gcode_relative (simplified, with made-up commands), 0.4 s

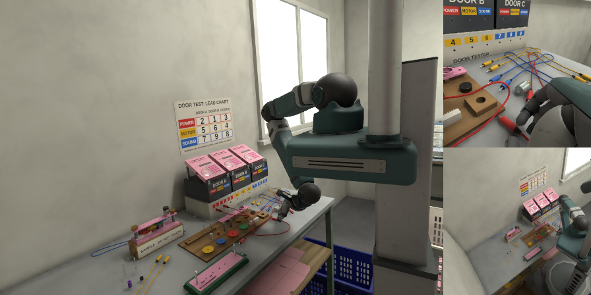R 315 -150 28, 54 15 -83, 27 -96 0, 9, tips 18 30 106, 18 65 107, 6 43 74. Camera -76 733 527, 58 -79 -18, -81 -57 -10

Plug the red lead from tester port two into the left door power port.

G91 G1 X-1.4 Y-1.5 Z-3.2 A0.1 B-1.3 C-1.2 S9.8
